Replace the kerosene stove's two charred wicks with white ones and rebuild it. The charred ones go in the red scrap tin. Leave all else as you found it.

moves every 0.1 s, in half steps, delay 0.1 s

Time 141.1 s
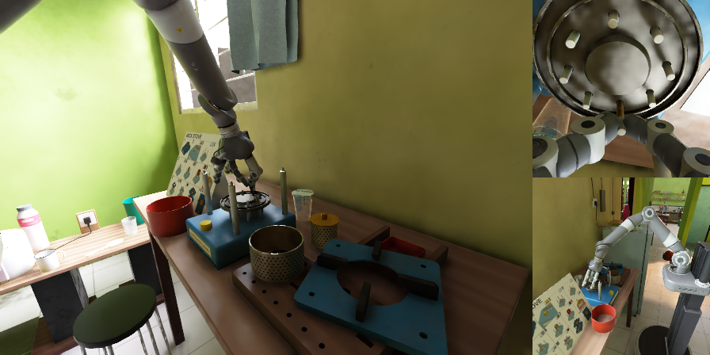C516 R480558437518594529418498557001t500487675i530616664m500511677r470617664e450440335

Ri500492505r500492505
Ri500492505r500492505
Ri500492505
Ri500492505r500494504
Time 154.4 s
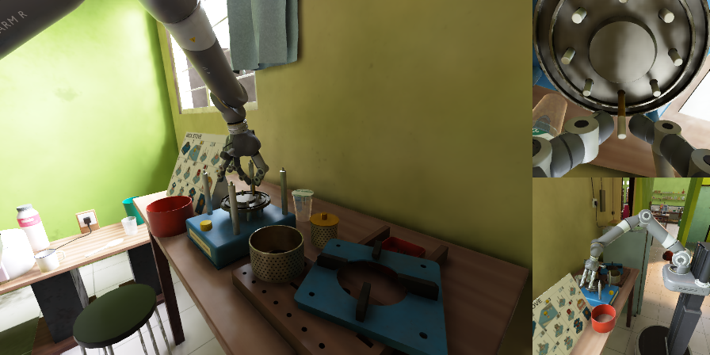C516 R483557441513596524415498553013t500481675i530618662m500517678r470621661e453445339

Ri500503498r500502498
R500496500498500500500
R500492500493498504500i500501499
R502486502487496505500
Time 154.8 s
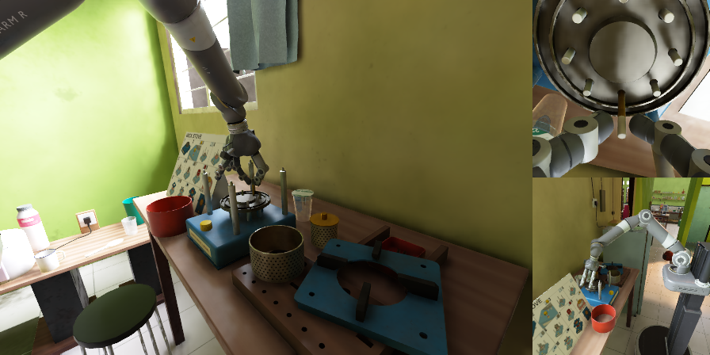C516 R483557441513596524415498553013t500481675i530625657m500517678r470624657e453445339

R503480503481494508500
R501474504478492511500
R499474504478492511500
R490482510481490508500
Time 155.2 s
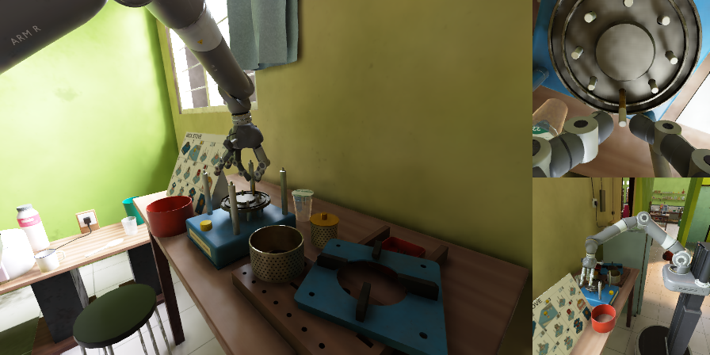C516 R483553441506599512413499549013t500481675i530624657m500517678r470624657e453450344

R485490514485490506500t500501500m500499500
R487494513491492504500t500506498i500497503m500489496r500497502
R492496508t500503500i500501500m500497500r500501500
R497498503498498500500t500508497i500497503m500487495r500498502
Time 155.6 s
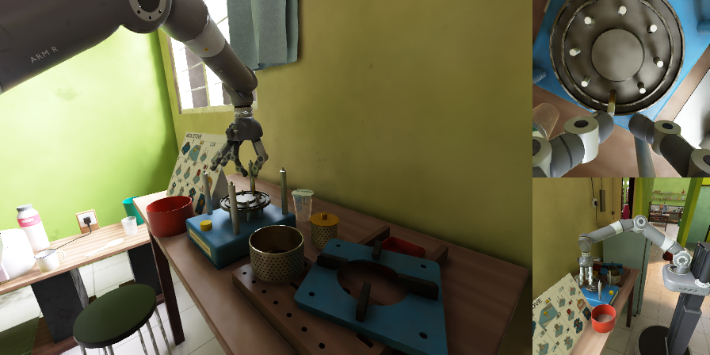C516 R480550443500600501410500543010t500482675i530624657m500515677r470624657e452455352

Rt500498501i500499500m500504502r500501499
Rt500502500i500499500m500497499
Rt500496502i500502498m500506503r500502499
Rt500501500i500502499m500498500r500501500
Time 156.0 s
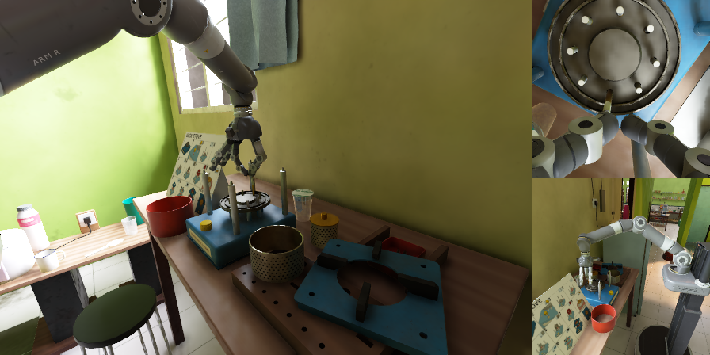C516 R480550444500600500409500542001t500485674i530622659m500510676r470623658e451455353

R500504500t500499501i500502499m500503502r500501499
R500508500m500502501
R500510498m500503501
R500508498
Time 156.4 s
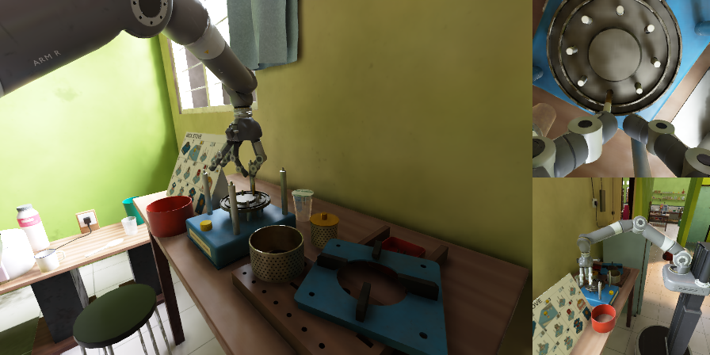C516 R480551444500600500409500542005t500484675i530625657m500512678r470622659e451456353

R500508498r500503497
R498510498t500499501r500503497
Rr500503497
Rt500498501r500503497
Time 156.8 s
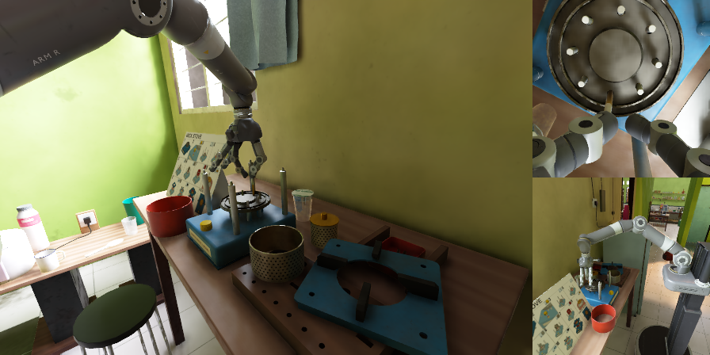C516 R480551444500600500409500542005t500485675i530625657m500514678r470619662e451456353

R500510500r500506494
Rt500497502
hold
R500512500t500496502
R500516500
R500520500t500495502
R500522500
R498526498t500494503
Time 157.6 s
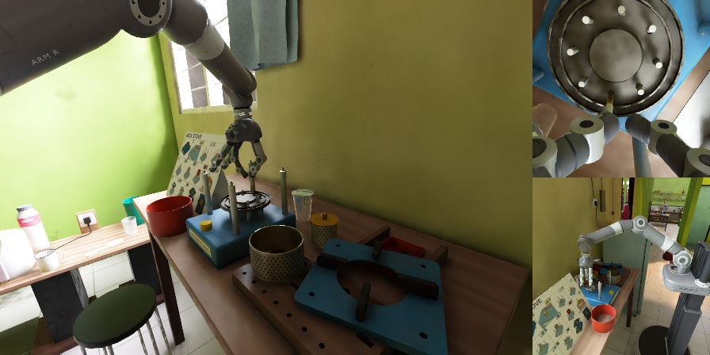C516 R480551444501600500409501542004t500486675i530625657m500514678r470619662e451456353

R498530498t500493504
R500530500t500492504
R500528500t500491504
Rt500490504
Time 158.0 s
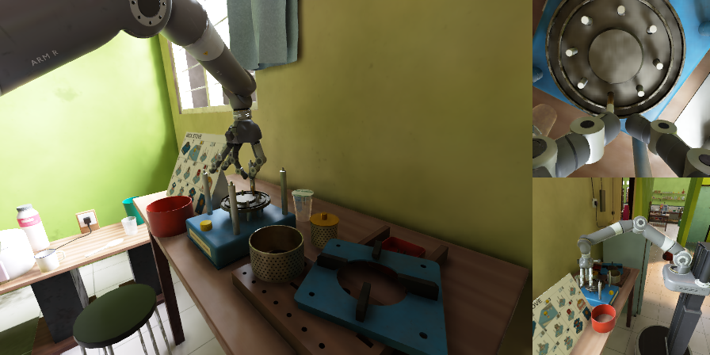C516 R480552444501600500409501542004t500487674i530625657m500514678r470619662e451456353

Rt500490505
Rt500490505
hold
R498524500
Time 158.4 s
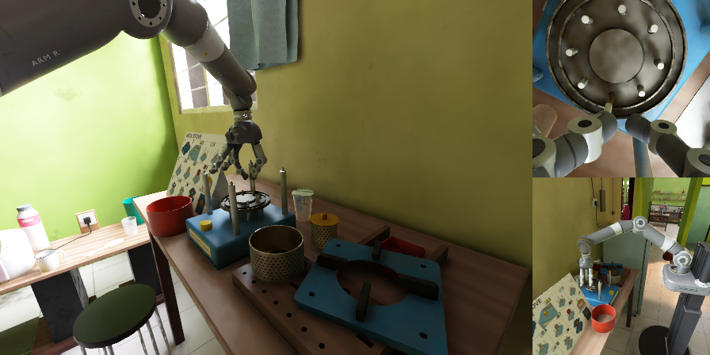C516 R480553443501600500409501542007t500483676i530625657m500514678r470619662e451456353

hold
R494526501t500498501
R496522499t500500501
R496528499t500501500
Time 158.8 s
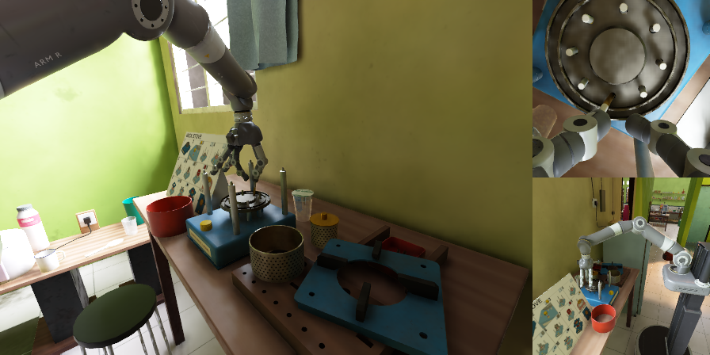C516 R481554444501600500409501542012t500478678i530625657m500514678r470619662e452457353

R496532499t500501500
R494536499t500501500
R496536499e514518499
R498536498
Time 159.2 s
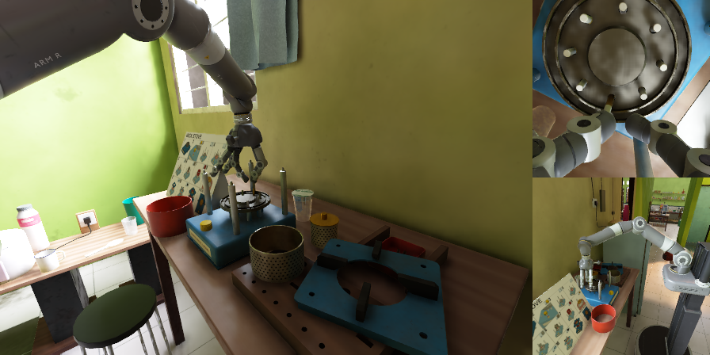C516 R480556444501600500409501542007t500484676i530625657m500514678r470619662e452457354

R498534500
Rt500495502
R498526498t500494503
Rt500493503
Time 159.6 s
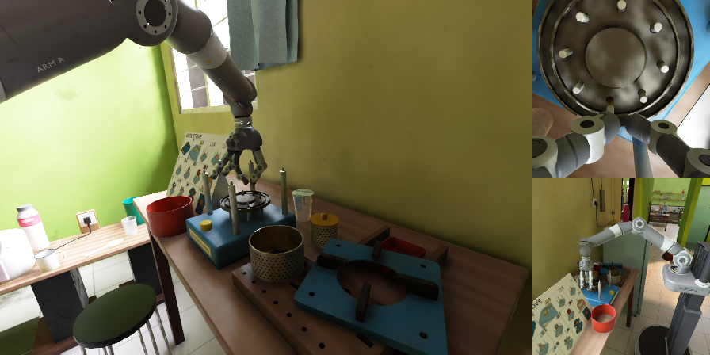C516 R480558444501600500409501542004t500486675i530625657m500514678r470619662e453459354

hold
Rt500492504
R498526498
R498530498t500491504
R498534498
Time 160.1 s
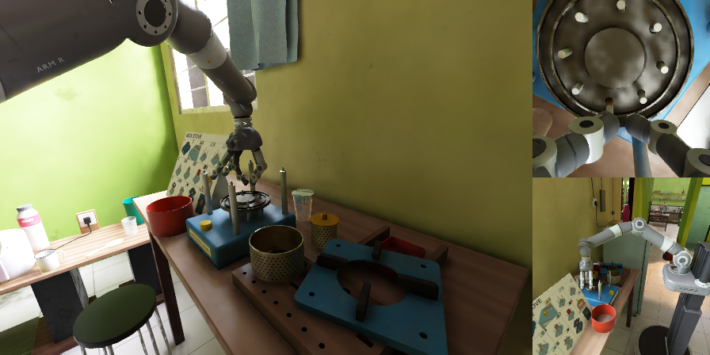C516 R480558444501600501409501542005t500486675i530625657m500514678r470619662e453459354

R498536498t500491504
R498538498
R498536498t500491504
R498534498
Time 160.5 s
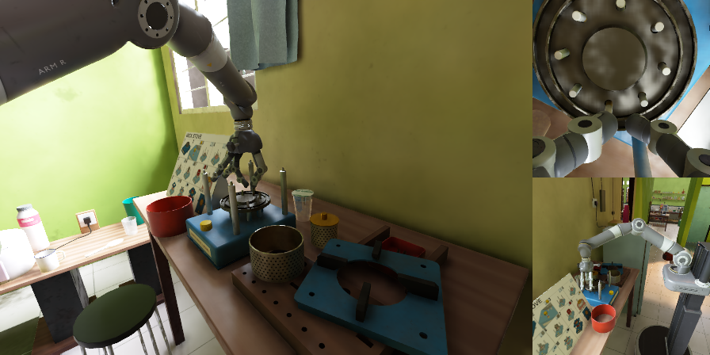C516 R480560444501600500409501542006t500484675i530625657m500514678r470619662e453460354

R498534498
hold
hold
R498528498
